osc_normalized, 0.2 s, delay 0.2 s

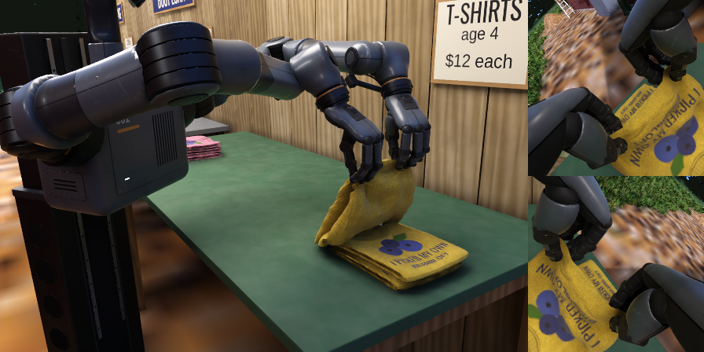R 515 140 189, -10 5 -99, 96 -24 -11, 2, tips 12 41 121, 24 57 124, 6 62 125, -13 54 121. L 576 246 190, -8 7 -99, -69 72 10, 2, tips 19 -40 122, 25 -59 125, 6 -58 125, -13 -53 121. Base. Camera 713 -687 441, -42 86 -29, 90 42 -4

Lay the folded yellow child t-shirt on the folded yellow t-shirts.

[0.066, -0.040, -0.081, 0.009, 0.023, -0.001, 0.99, 0.000, 0.000, 0.000, 0.000, 0.000, 0.000, 0.000, 0.000, 0.000, 0.000, 0.000, 0.000, 0.062, -0.043, -0.077, 0.020, 0.034, 0.002, 1.00, 0.000, 0.000, 0.000, 0.000, 0.000, 0.000, 0.000, 0.000, 0.000, 0.000, 0.000, 0.000, 0.000, 0.000, 0.000]
